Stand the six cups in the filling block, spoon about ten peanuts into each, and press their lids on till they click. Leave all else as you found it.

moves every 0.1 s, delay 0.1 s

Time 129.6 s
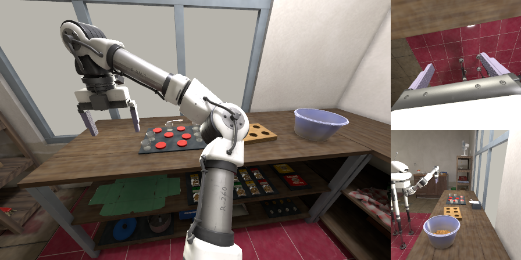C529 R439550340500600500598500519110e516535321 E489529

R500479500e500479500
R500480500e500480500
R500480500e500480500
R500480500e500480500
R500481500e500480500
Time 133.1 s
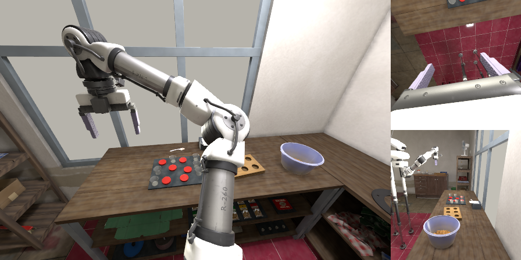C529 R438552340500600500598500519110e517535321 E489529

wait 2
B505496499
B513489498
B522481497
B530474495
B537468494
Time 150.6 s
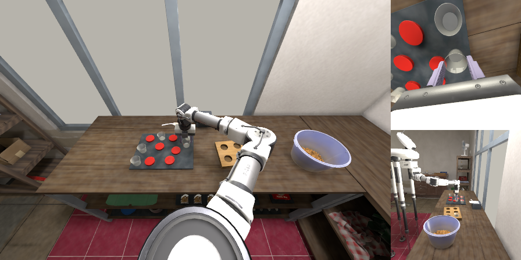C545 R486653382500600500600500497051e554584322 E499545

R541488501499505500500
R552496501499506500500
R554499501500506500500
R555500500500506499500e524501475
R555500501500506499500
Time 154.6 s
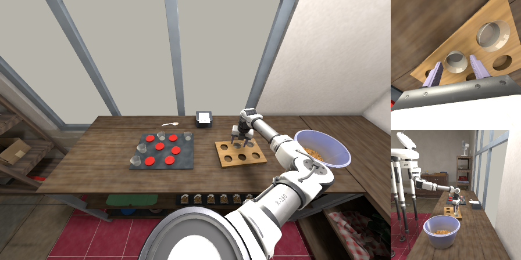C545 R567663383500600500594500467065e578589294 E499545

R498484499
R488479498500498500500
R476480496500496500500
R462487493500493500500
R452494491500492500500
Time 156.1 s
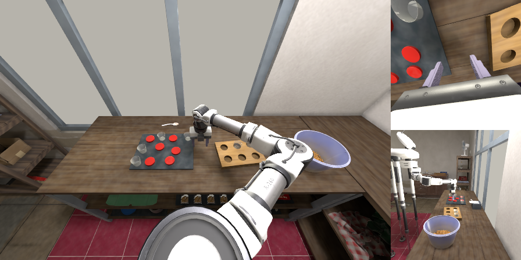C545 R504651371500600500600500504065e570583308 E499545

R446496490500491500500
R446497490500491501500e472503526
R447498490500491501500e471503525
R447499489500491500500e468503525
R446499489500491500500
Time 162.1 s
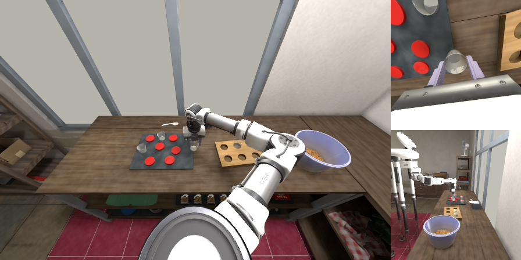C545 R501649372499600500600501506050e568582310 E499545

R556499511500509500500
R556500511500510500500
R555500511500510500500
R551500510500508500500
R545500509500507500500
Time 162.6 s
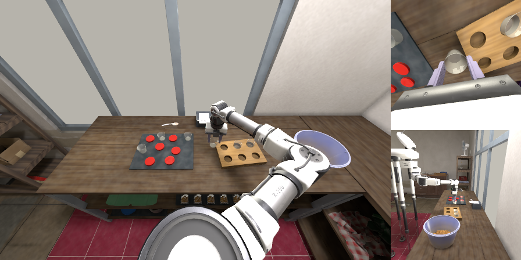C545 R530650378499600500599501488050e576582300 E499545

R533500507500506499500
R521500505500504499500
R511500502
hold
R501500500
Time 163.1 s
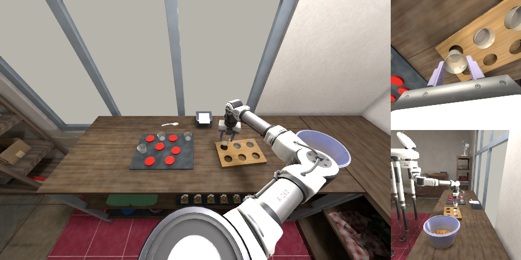C545 R546650381500600500598500480050e578582297 E499545

hold
hold
hold
R500500500500500497500
R500500500499500494500
R500500501499500494500
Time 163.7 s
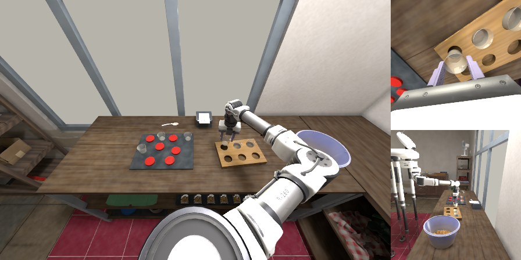C545 R546650381503600500598497480050e577582297 E499545

R500499501499500495500
R500500500499500496500
hold
R500500500
hold
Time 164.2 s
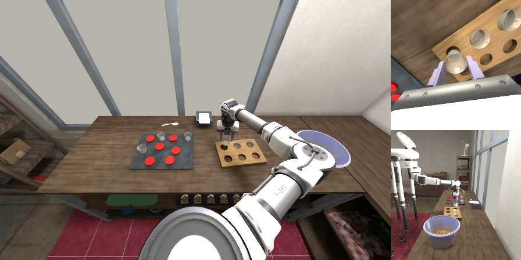C545 R546650381510600498597490480050e576579300 E499545

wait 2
R499506499
R499513498
R499519498
R499521499
R499520499
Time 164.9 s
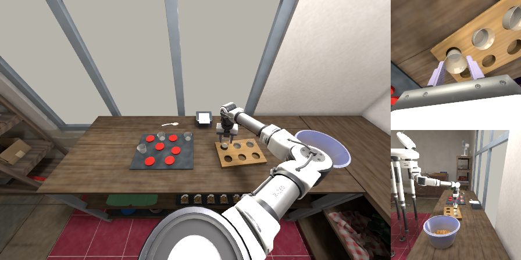C545 R546656381510600498597490480050e576582300 E499545

R500517500
R500513500e499509501
R500509500e500508499
R500506500
R500503500500500500515
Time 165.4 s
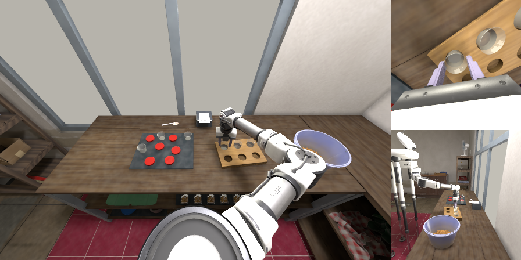C545 R546662380510600498597490480050e575586300 E499545

hold
hold
hold
hold
hold
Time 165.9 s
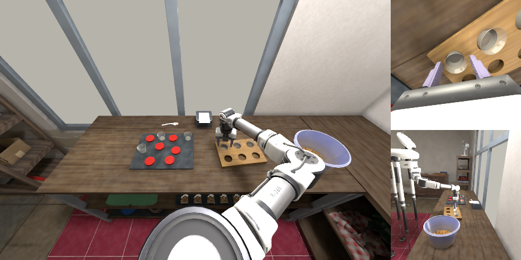C545 R546663380510600498597490480065e575586300 E499545

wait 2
R500493500
R498485501
R490479504
R478479508500498501500
R465485513500497502500
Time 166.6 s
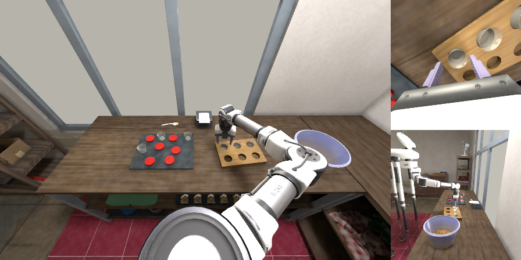C545 R543656382509600498598490480065e575584301 E499545

R455493517500497502500
R450496519500496502500
R450496519501496503500
R450496519501496503500
R450497519500496503500
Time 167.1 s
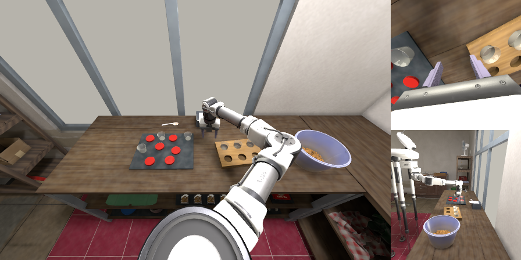C545 R519653390505600499599495486065e565582313 E499545

R449500519500496502500e468507526
R451503518501496502500
R455507516501497502500
R462508514500497502500
R472507510500498502500
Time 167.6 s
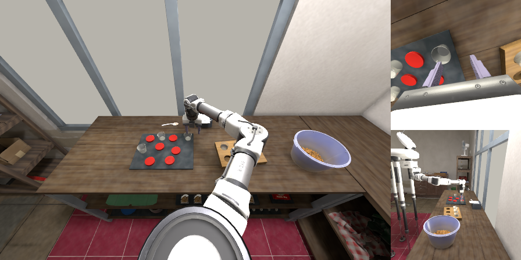C545 R492655400501600500600499494065e545586328 E499545

R482504507
R492502504501499501500
R496501501
hold
R500500500
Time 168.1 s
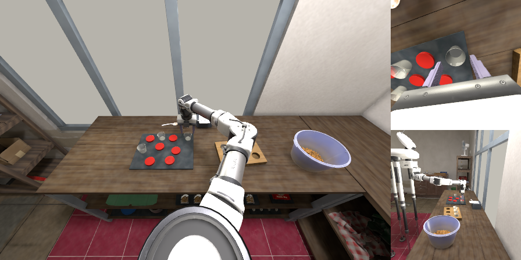C545 R487656402500600500600500495065e541587330 E499545

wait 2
R500507500
R500515501
R500518501
R500516500500500500495
R500510500
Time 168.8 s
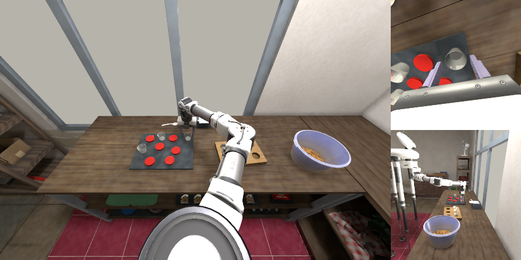C545 R487661403500600500600500495065e541590330 E499545

R500504500500500500495
R500501500500500500495
R500500500500500500495
hold
R500500500500500500495
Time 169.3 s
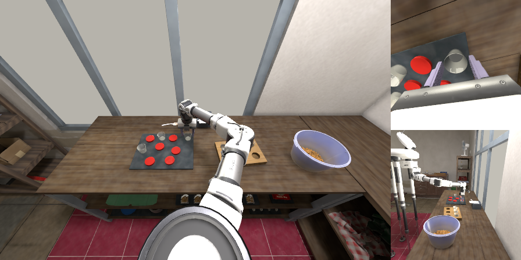C545 R487663403500600500600500495060e540591331 E499545

R500500500500500500495
hold
R500500500500500500495
R500500500500500500495
hold
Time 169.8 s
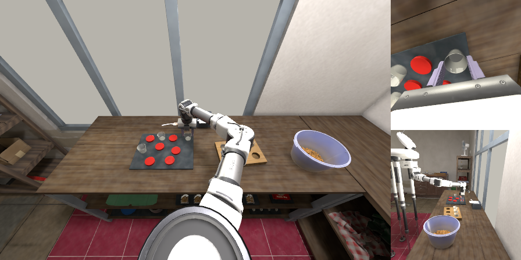C545 R487663403500600500600500495051e540591331 E499545

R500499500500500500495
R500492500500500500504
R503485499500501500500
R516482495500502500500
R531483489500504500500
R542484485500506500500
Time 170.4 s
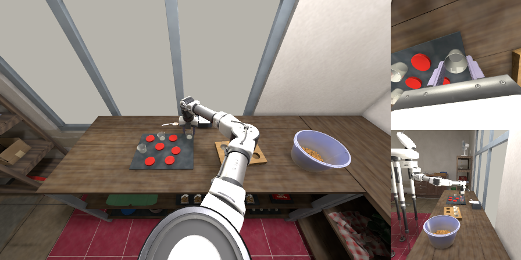C545 R491658401500600500600500493051e543588329 E499545

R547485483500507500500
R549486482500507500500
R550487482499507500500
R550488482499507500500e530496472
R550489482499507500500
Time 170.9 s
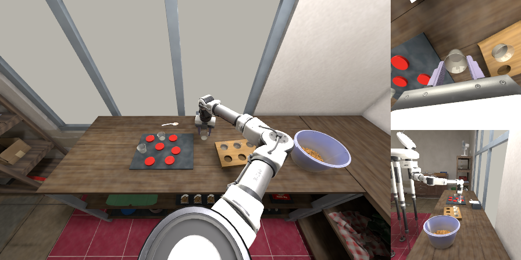C545 R516650392500600500598500481050e562583316 E499545

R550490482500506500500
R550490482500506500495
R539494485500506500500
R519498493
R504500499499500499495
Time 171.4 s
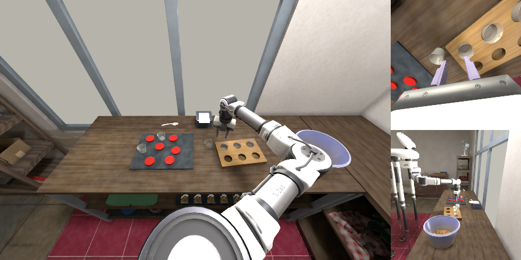C545 R539646384499600501595501470040e575581301 E499545

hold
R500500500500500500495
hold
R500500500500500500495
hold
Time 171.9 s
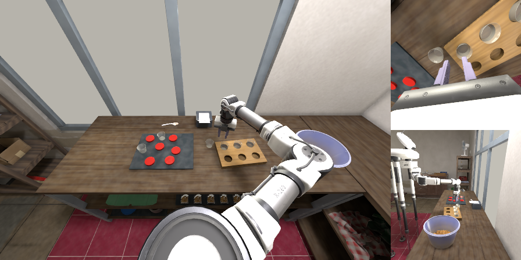C545 R540646384500600500596500470025e575581300 E499545

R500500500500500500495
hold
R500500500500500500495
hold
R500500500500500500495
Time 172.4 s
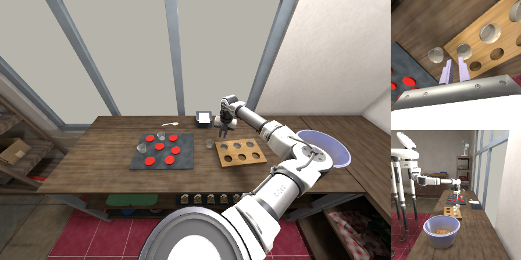C545 R539646384500600500596500471015e575581300 E499545

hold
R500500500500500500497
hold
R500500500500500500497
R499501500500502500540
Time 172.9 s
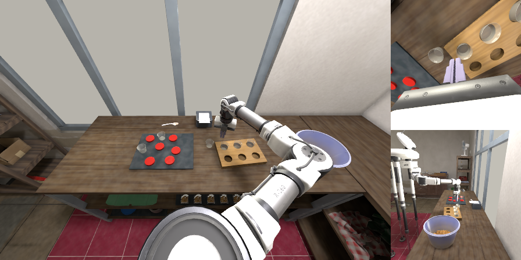C545 R539646384500600500596500470000e575581300 E499545

R497502501500506500540
R493505502500511500540
R490507503500517500540
R488509503500522500540
R486510504500525500540
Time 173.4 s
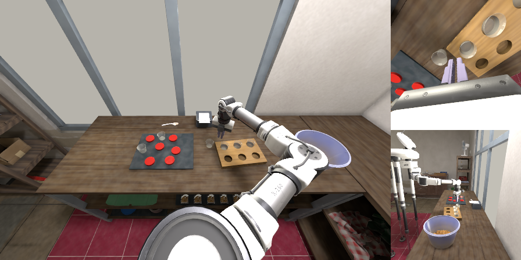C545 R536648384500600500588500452015e574581302 E499545

R485511505500527500540
R485511505500527500529
R485511504500527500500
R485511504500527500500
R486510504500526499500
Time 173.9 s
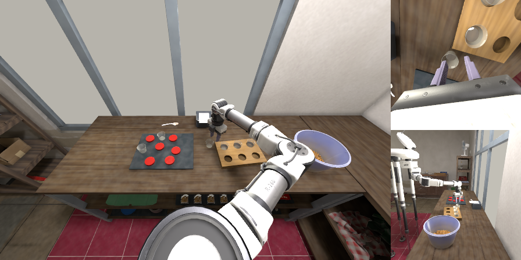C545 R529654387500600500555500417040e571584306 E499545

R487509504500523499500
R489507503500518500500
R492505502500513501500
R496503501500508500500
hold
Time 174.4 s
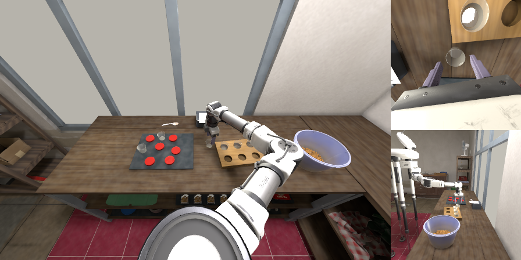C545 R523657388500600499524499403066e567587310 E499545

hold
hold
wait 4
R501505500
R501510500
R500514500
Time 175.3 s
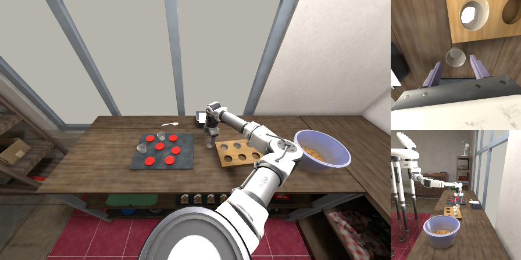C545 R523659388500600499523499403066e567587310 E499545

R500516500
R500514500
R500510500501501500495
R500505500
R500503500500500500495
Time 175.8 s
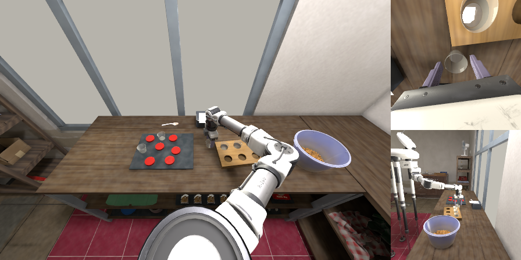C545 R523665388500600500522500402066e566591310 E499545

R500501500
R500500500500500500495
R500500500500500500500
R500500500500500500495
hold
R500500500500500500495
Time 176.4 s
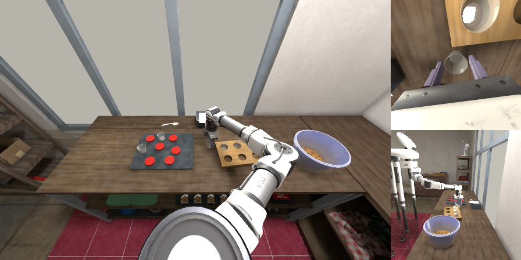C545 R523666388500600500522500403056e566591310 E499545

hold
R500500500500500500495
hold
R500500500500500500495
R500499500500500500504
R500492500e501500499
R500483500
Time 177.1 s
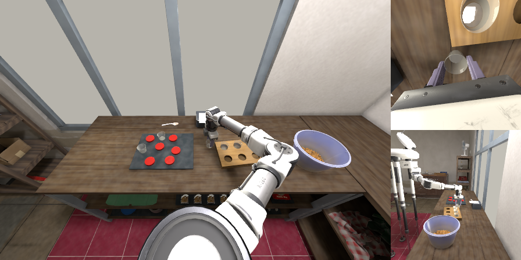C545 R523665388500600500522500403051e566591310 E499545

R500473500
R503465499500499500500
R512464495500495500500
R523468492500490500500
R535475488499486501500
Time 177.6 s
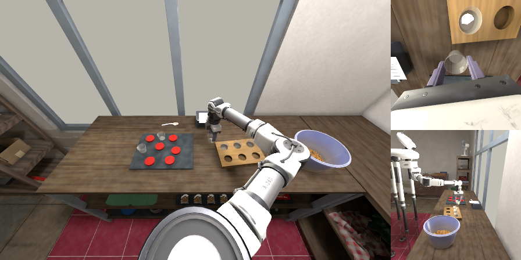C545 R526650387500600500527500404051e569584308 E499545

R543480485499483500500
R547486484500482500500
R548491484500481500500
R549496483499481500500
R549500483500481500500
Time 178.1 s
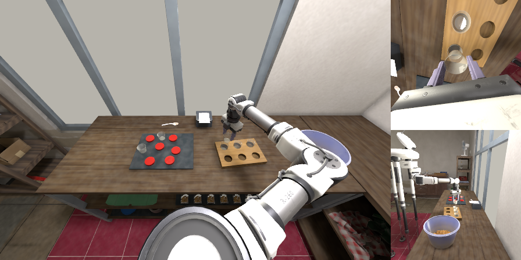C545 R549642379500600500556500417051e578579295 E499545

R549504483500482500500
R549507483500482500500
R548510483500481500500
R547512483500481500500e508508479
R544513484499483500500e505510483
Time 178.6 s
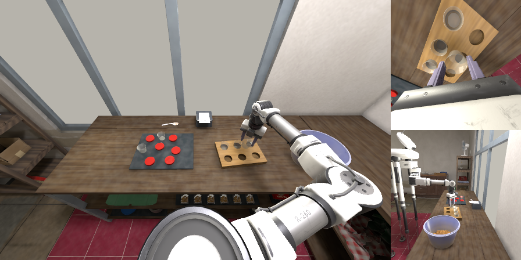C545 R575644370500600500581500441051e585579281 E499545

R539512486499485500500
R528508491500489500500
R517507494500493499500
R509502497500496499500
R504501498
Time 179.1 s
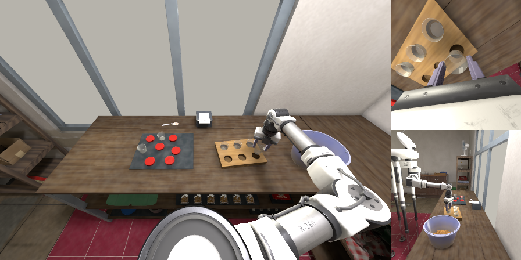C545 R591650365500600500591500459051e587583275 E499545

hold
R500500500
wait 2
R500506501
R500512501
R499519501
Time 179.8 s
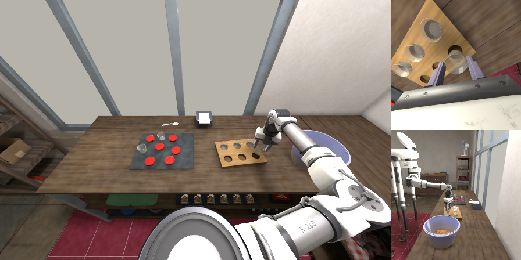C545 R591651365500600500591500460051e587584275 E499545

R499522500
R500521500
R500516500
R500512500
R500510500
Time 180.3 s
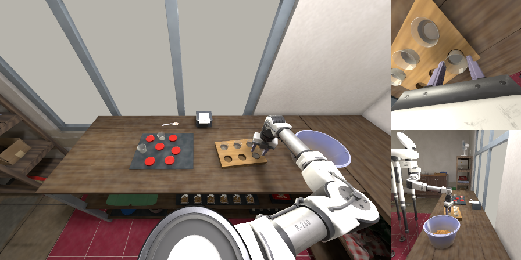C545 R591660365500600500591500459051e586588276 E499545

R500506500
R500503500500500500514
R500501500
hold
hold
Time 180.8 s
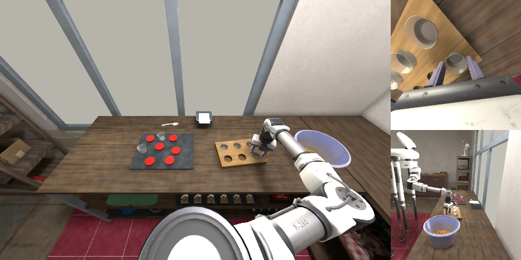C545 R591663365500600500591500459051e586590276 E499545

hold
hold
R500500500
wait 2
R500492500
R498483500500499500500
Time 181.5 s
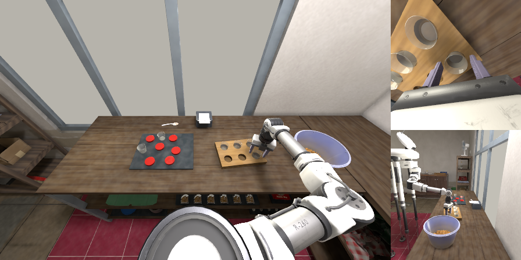C545 R591663365500600500591500459065e586590276 E499545

R487479501501498500500
R472481502500496500500
R458487503500494500500
R448494504500492500500
R443498504500492500500e497501510
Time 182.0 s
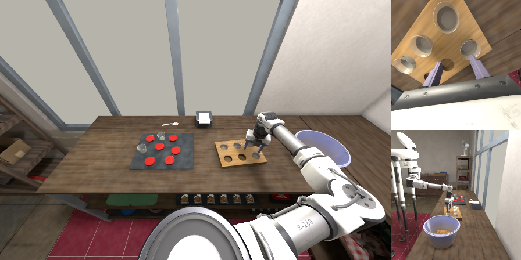C545 R578655366500600500594500466065e586585276 E499545

R443497504500492500500e495503515
R444496504500492501500
R444496504500492501500
R443497503500492500500
R443496504500492500500
